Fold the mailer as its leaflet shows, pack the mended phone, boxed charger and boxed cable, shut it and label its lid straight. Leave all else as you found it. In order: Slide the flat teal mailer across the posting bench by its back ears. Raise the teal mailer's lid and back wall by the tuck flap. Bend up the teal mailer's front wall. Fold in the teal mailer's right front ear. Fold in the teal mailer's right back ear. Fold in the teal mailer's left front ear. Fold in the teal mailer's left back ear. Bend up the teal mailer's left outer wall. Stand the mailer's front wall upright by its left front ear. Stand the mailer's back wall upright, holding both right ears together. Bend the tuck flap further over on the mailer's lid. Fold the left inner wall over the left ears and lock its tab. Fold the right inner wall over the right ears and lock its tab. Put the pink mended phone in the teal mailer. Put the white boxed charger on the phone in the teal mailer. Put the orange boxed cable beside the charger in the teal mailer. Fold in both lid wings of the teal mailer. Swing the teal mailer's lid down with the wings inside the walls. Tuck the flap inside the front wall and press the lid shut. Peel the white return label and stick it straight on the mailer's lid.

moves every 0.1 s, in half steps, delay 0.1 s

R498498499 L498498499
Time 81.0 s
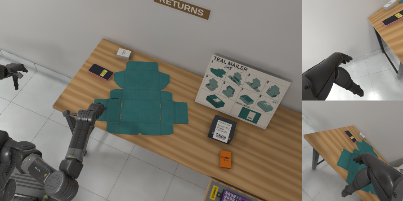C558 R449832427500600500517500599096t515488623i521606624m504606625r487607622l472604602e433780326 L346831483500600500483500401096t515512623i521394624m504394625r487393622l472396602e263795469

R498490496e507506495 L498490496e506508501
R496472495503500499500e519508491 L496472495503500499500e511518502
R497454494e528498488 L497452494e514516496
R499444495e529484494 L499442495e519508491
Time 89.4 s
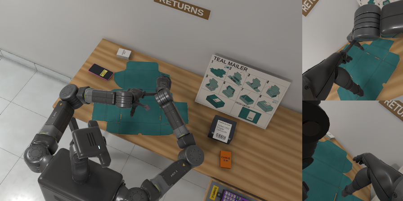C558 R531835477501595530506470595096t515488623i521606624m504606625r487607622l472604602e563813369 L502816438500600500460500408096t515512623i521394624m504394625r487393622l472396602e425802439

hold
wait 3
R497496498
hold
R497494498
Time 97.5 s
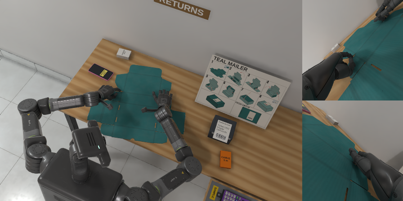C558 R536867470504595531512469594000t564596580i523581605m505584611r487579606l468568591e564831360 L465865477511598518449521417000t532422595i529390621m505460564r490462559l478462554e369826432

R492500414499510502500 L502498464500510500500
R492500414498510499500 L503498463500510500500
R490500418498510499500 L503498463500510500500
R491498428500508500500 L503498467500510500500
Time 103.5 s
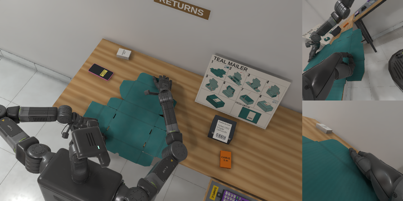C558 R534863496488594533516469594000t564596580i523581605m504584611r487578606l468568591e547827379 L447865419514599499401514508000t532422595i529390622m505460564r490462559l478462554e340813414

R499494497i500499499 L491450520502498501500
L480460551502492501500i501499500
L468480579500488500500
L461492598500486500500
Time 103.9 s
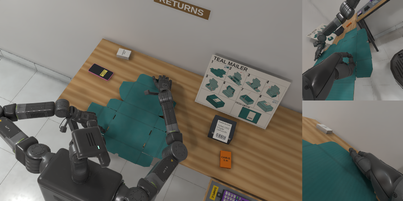C558 R534862496488594533516469594000t564596580i523580604m504584611r487578606l468568591e547827379 L444857426514599500401514505000t532422595i529390622m505460564r490462559l478462554e338810413

L461496598500488500500
L467504585500488500500
Ri500500501 L472512567500490500500
L483524537502494501500
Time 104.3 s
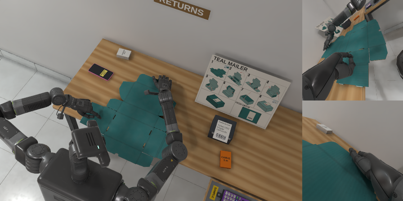C558 R534862496488594533516469594000t564596580i523580604m504584611r487578606l468568591e547827379 L436858445514599500401514496000t532422595i529390622m505460564r490462559l478462554e336808411

L492534514502498504500
L493534500500500507500
L488528500501500510500
L484524500503500511500
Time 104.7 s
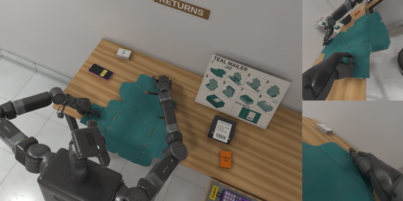C558 R534862496488594533516469594000t564596580i523580605m504584611r487578606l468568591e548827379 L434864448512599501401512495000t532422595i529387621m505460564r490462559l478462554e337810412

R499492497i500500499 L482526499502500513500i499504501e501496503
R496460491497502501500 L486526496500500512500i498508503
R493422484495502501500 L492522498i498513505
R491400476493500500500e524452498 Li497515507
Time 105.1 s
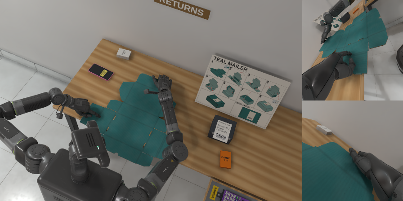C558 R533858495488594532517470594000t564596580i523580605m504584611r487578606l468568591e548826379 L431865449510599502401510495000t532422595i531378615m505460564r490462559l478462554e336809411

R488400470491500499500e525448496 Li497518508
R484404463491500499500 Li496520509
R483406458491500499500 Li496522509
R481408454491500499500 Li496523509
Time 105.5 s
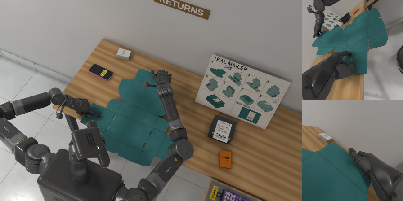C558 R530839488488596527517476595000t564596580i523580605m504584611r487578606l468568591e553817378 L432865449511599502401511495000t532422595i531378615m505460564r490462559l478462554e336809411

R477410447489500498500 Li496524509
R473416443490500497500 Li495525509
R471420439490502497500 Li495526510
R469426433489502496500i499500500e515454490 Li495527510
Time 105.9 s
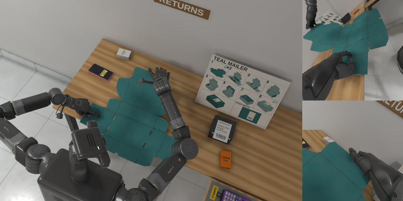C558 R526822477490597521517481597000t564596580i523581605m504584611r487578606l468568591e557809377 L432865449511599502401511495000t532422595i530380616m505460564r490462559l478462554e336809411

R465432429490500494500e512452491 Li495528510
R464440426488500493500e511456490 Li495528509
R464446423488500493500 Li495528509
R460452419488502493500i501500500 Li496526508
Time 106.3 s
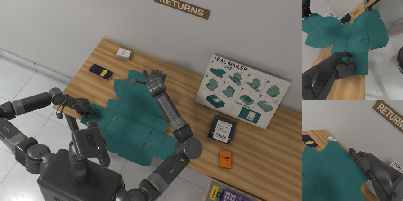C558 R519809463494599513517488598000t564596580i522581605m504584611r487578606l468569591e559800375 L432865449511599502401511495000t532422595i530382618m505460564r490462559l478462554e336809411

R459456416488502493500 Li496527508
R457464415488500493500 Li495529508
R458472413490500494500
R457478410490500497500i500499500e508462486 Li495531508
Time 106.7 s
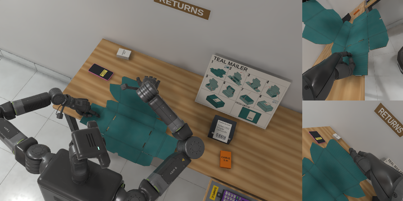C558 R511801445499600506518494598000t564596580i523581605m504584611r487578606l468568591e560794374 L432865449512599502401512495000t532422595i530383618m505460564r490462559l478462554e336809411

R456484409488500500500e512440475 Li495532508
R456490409488498500500e514424464 Li495532508
R455498411487500502500e511432465 Li495533508
R456508412489502503500e507440467 Li495534508
